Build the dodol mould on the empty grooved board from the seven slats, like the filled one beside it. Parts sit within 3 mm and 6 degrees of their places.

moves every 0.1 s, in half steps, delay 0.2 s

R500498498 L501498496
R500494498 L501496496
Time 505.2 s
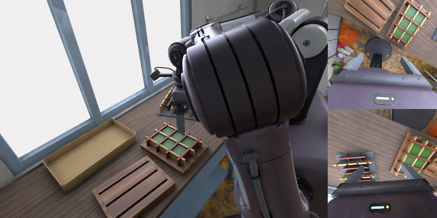C534 R524625457500600500466500406110e597540439 L505598371500600500534500594110e512523289

R502484498e498486502 L500486498e499488504
R503472496e498472502 L502472498e497472504
R503462496e498462502 L503462496e499462504
R501452496e498458500 L503454496e504458503
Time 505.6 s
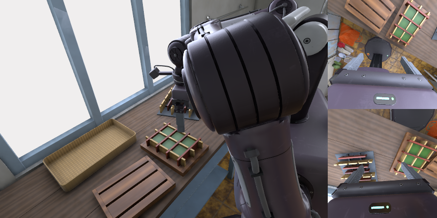C534 R524622457500600500466500406110e597539439 L505595371500600499534500594110e512522289

R500448498e496456497 L500450498e506458503
R500454498e496458499 L500454498e504460503
R500460498e498460502 L501460496e500460502
R503456496e498460502 L503458496e500460502
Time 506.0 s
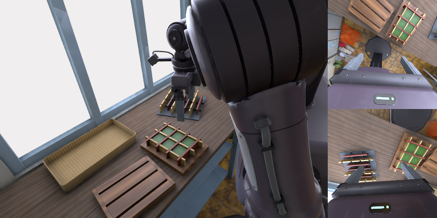C534 R524612457500600500466500406110e597530439 L505585371500600499534500594110e513513289

R503458496e498460502 L502460498e499460504
R501460496e498460502 L502460498e499460504
R500458498e496460501 L501458496e500460502
R500458498e498460502 L501460496e500460502
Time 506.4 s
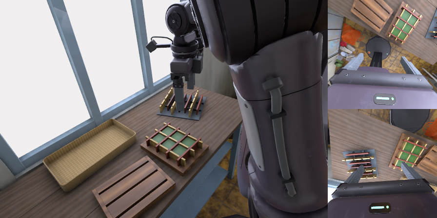C534 R524603457500600500466500406110e597521438 L505576371500600499534500594110e513504289

R503460496e498460502 L501460496e499460504
R503460496e498460502 L503460496e499460504
R502460498e498460502 L502460498e497460504
R500464498e497462504 L500464498e495460503
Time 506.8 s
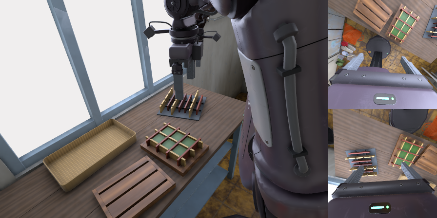C534 R524593457500600500466500406110e597510439 L505566371500600499534501594110e513492289

R501472496e497466508 L501474496e491464505
R501484496e497480506 L501486496e493480503
hold
R502498498
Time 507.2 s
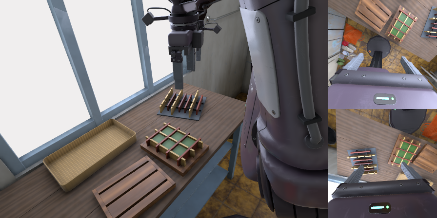C534 R524587457500600500466500406110e597503439 L505560371500600499534500594110e511485289

hold
hold
L503498496
B499499504
B498498513
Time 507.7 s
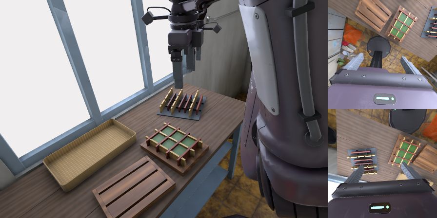C534 R524587457500600500466500406110e597503439 L505560371500600499534501594110e512485289

B496496526
B494493539
B493491551
B492489559
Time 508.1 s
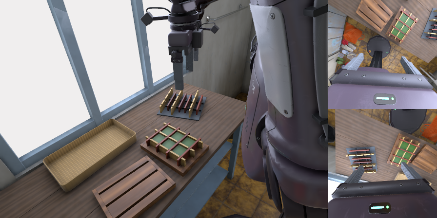C534 R520587455500600500470500405110e594503441 L505560369500600499530501595110e515485288

B490488566
B489487571
B490487574
B490487573
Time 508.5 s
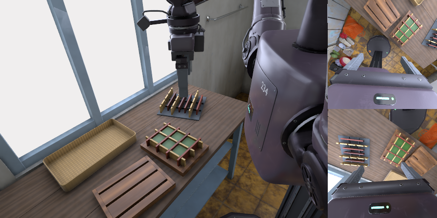C534 R504587448500600500488500401110e579503446 L504560360500600499512501599110e528485282

B490487570
B490488566
B492490559
B493491550
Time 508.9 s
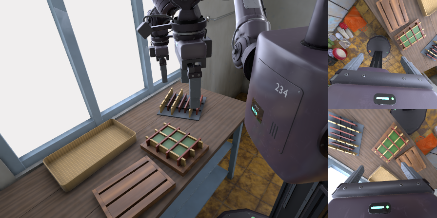C534 R486587434500600500510500401110e560503449 L506560348500600500490500599110e547485277

B494493540
B496495528
B498498514
hold
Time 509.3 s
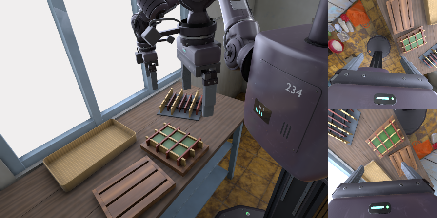C534 R476587422500600500526500403110e545503449 L509560340500600500474500597110e561485277

hold
hold
hold
R504498499500500500460 L510500479500494500500
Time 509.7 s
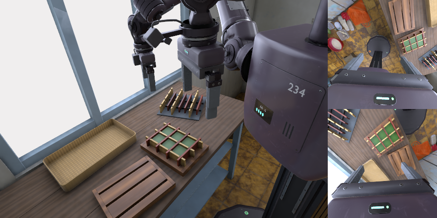C534 R474587420500600500528500404110e543503448 L509560339500600500472500596110e563485277

R502498498500500500460 L515500458500486500500
R503498496500500500460 L524498431500478500500
R503498496500500500460 L529498412500474500500
R504498499500500500460 L532498404500470500500e529518424
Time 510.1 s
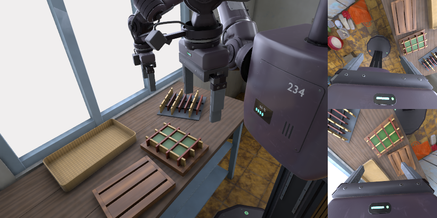C534 R474587420500600500528500404103e543503448 L511561335501600499467501594110e564486273

R504498499500500500460 L533498400500468500500e531524426
R502498500502500500467 L533500400500468500500
R502498500 L533500402498468500500
R502498498500500502500 L532498408498470500500
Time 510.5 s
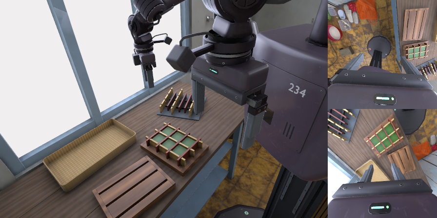C534 R474587419501600500528499404046e543503448 L517560314500600500447500585110e572489256

L530498418498474500500
R504498501 L522498441498480500500e523518471
L512500464498488500500e505514481
L505500483498494500500
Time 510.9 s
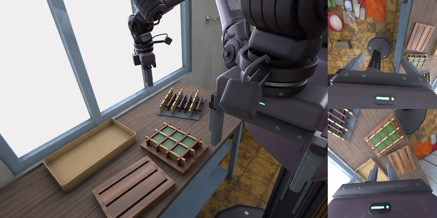C534 R474587419500600500528500404027e543503449 L523560294500600500429500570110e584495245

L503498494
hold
hold
hold
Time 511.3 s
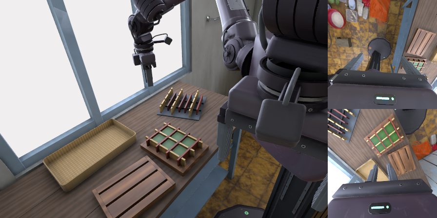C534 R474587419500600500528500404027e544503449 L525560289500600500425500566110e585497242

hold
R503498496
R505496497 L505500497
hold
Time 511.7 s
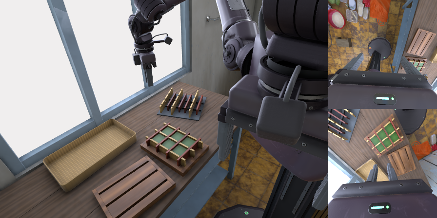C534 R474587420500600500528500404027e544503449 L525560289500600499425500566110e585497243

hold
hold
hold
hold
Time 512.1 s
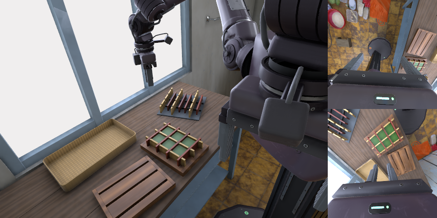C534 R475587419500600500528500404027e544503449 L525560289500600499425500566110e585497242

R499498506
R495498517498498502500
R491498529497494506500
R487496540497492508500
R485498554496492510500
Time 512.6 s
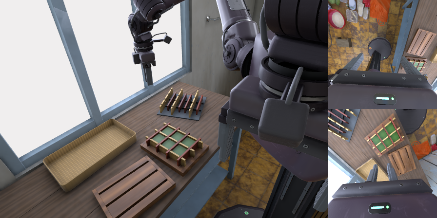C534 R473587422499600499530499404027e544503449 L525560289500600500425500566110e585497242

R482502568496488512500e518522523
R484506581496486512500e520528528
R491510592498486512500e520530526
R497518601500484512500e522532524
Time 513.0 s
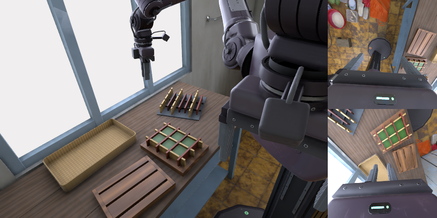C534 R469587435492600495538498407027e548507453 L525560289500600500425500566110e585497242

R504528606502482511500e522536526
R514538610505480509500e520542528
R524550612505478507500e520544526
R532560609507476505500e518546525
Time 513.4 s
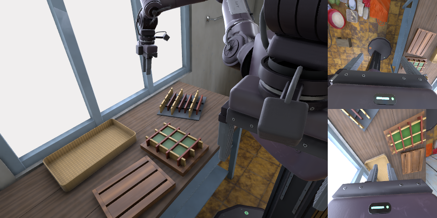C534 R468593459484598493549501413027e554514459 L525560289500600500425500566110e585497242

R542568602510474504500e516548523
R549576595510472500500e513548520
R554580586509470495500e507548519
R556580574509470493500e503546517
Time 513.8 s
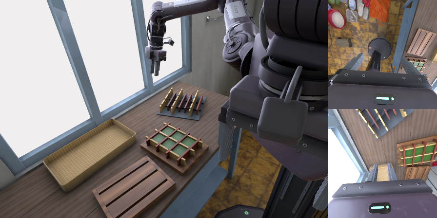C534 R476607483483598494565507424027e558525464 L525560289500600500425500566110e585497242

R558580565509470493500e502544514
R558574554508470491500e500542512
R557568546508472489500e496534510
R553560537506474491500e497530508
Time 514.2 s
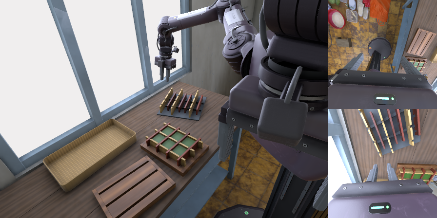C534 R489628500490599497583507444027e560537469 L525560289500600500425500566110e585497242

R546550528506476491500e495530507
R539540523506478491500e495524505
R534530518503484492500e495518503
R525522510501488496500e498510502
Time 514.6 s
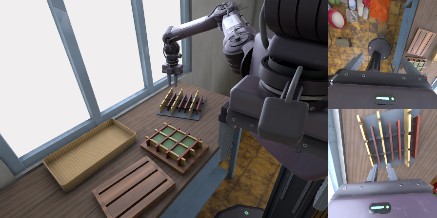C534 R498639507497600499591503459027e559542470 L525560289500600499425500566110e585497242

R513512504500494498500e496506501
R506502501502498498500e496504501
hold
hold
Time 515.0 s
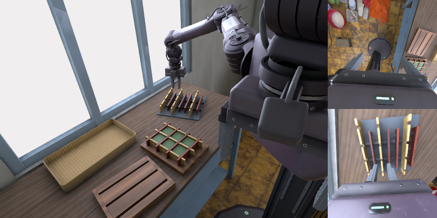C534 R503644510500600500594500466027e559545470 L525560289500600499425500566110e585497242

hold
R502534511
R503570521
R501582516
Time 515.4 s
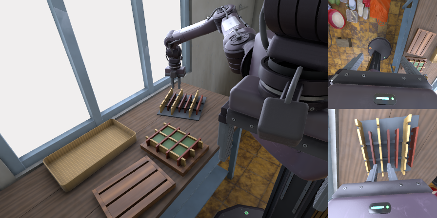C534 R502644510500600500594500466027e559545470 L525560289500600499425500566110e585497242

R501578508500500502500
R503564505
R505548505
R504530503
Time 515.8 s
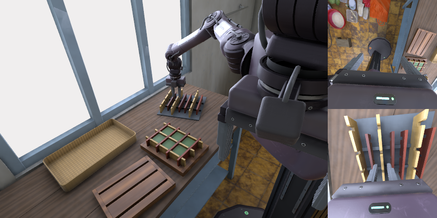C534 R503664513500600500594500466027e549551471 L525560290500600499425501566110e585497242

R502514500
R502504500
R502500498
hold
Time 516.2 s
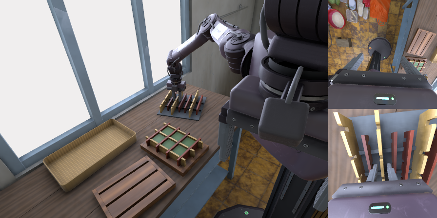C534 R503669514500600500594500466027e546553471 L525560289500600499425500566110e585497242

R502498498500500500473
hold
hold
hold
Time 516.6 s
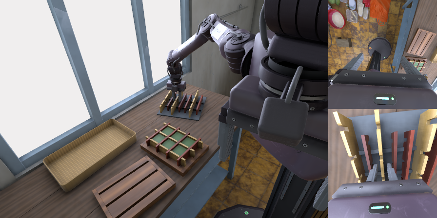C534 R503669514500600500594500466027e546553471 L525560289500600499425500566110e585497242

hold
hold
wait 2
R502476498
R503452496
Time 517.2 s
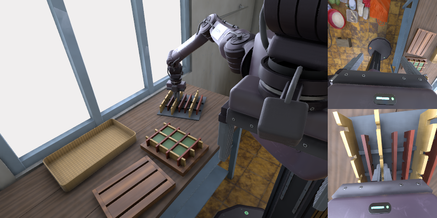C534 R503669514500600500594500466007e546553471 L525560289500600499425500566110e585497242

R500426488e538482500
R493412470e543482499
R481428434498504500500
R470458400498508500500
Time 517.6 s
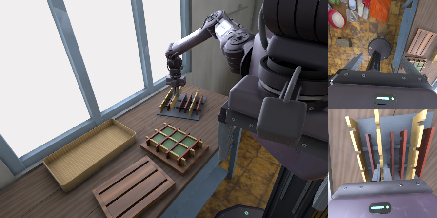C534 R502657512500600500594501466007e552550471 L525560289500600499425501566110e585497242

R465480383500510500500
R464492378498510500500
R463498380498512502500
R463500380498512502500e483516503
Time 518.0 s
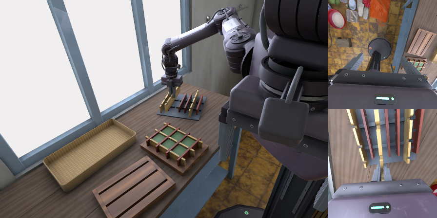C534 R495649490500600500592500461007e559547471 L525560289500600499425501566110e585497242

R466498379498512500500e471520503
R466498379498512500500e463518504
R466498379498512502500
R465498381498512502500
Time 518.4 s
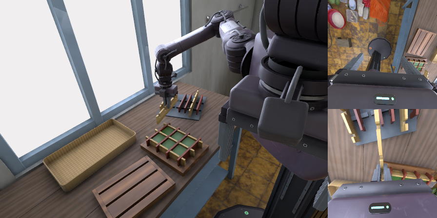C534 R487649464499600499588500452007e556550471 L525560289500600499425501566110e585497242

R468498379498512500500
R468498379498512500500
R470498379498512502500
R470498379498512502500
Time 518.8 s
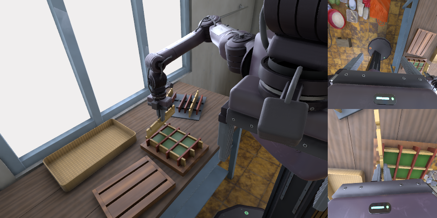C534 R479649437499600498583500444007e543553471 L525560289500600499425500566110e585497242

R472498380498512500500
R472496378498512500500
R474496378498514502500
R476498378500514502500e403520435
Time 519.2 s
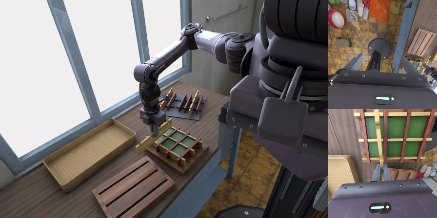C534 R472649410498600497578500437007e523558465 L525560289500600499425501566110e585497242

R478498377500512502500e403510423
R479496375498512502500e406492409
R480500377498512502500e413472402
R482502379498512502500e424476396
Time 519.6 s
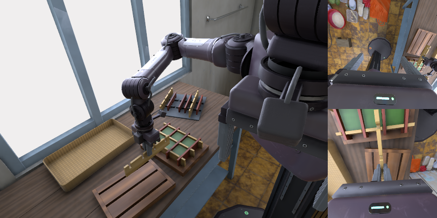C534 R466649382497600497571500430007e502563451 L525560289500600499425501566110e586497242

R484506392500510502500
R487512409500508502500
R492516440498506500500
R497516471498502500500
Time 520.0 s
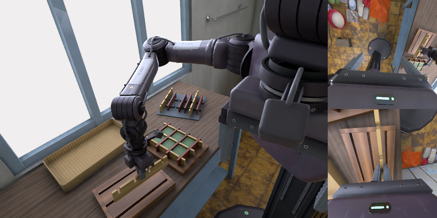C534 R462650357496600497565500424007e486559429 L525560289500600499425500566110e586497243

R500508490
hold
hold
hold
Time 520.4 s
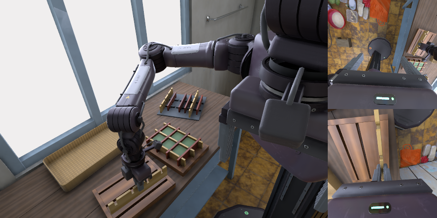C534 R461653351496600496563499423007e482561421 L525560289500600499425500566110e586497242

hold
hold
hold
R502498502
hold
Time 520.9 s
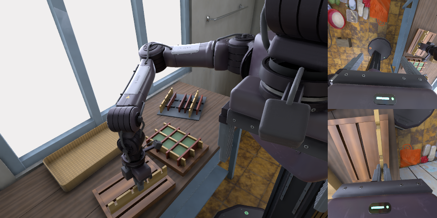C534 R461653351496600496564499423007e482561421 L525560289500600500425500566110e586497242

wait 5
R497514504494500497500
R495530505487500492500
R495536505488500490500
R497532504489500492500 L502498502
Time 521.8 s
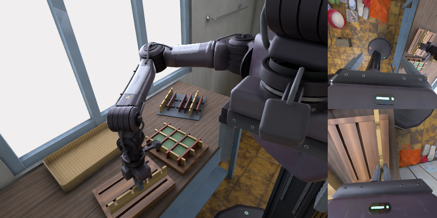C534 R460656351498600493564496423007e483563423 L525560289500600500425500566110e586497242

R500526500
R502520500
R502512502
R501504506
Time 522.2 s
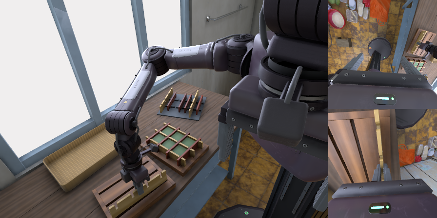C534 R460662352503599487563488424007e484566425 L525560289500600499425500566110e586497243

R501504506
R501504506
R506506503507500505500
R510508500514500511500
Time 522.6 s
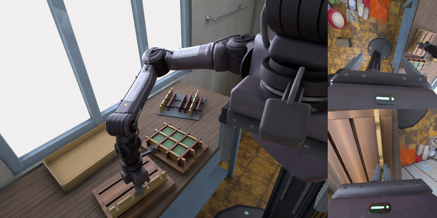C534 R459664353503599487563488423007e484567425 L525560289500600500425500566110e586497243

R507514497517500507500
R503514496516500499500
R502510498
R502502500502500500500
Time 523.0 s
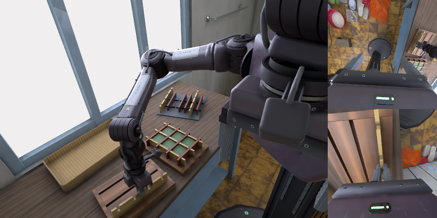C534 R460666352499600495563497422007e483568420 L525560289500600500425500566110e586497243

hold
hold
R502500500500500500520
hold
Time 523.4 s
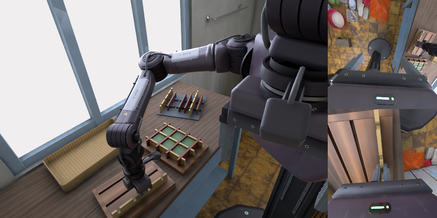C534 R460667352500600500563500423007e482568416 L525560289500600500425500566110e586497243

hold
hold
hold
hold
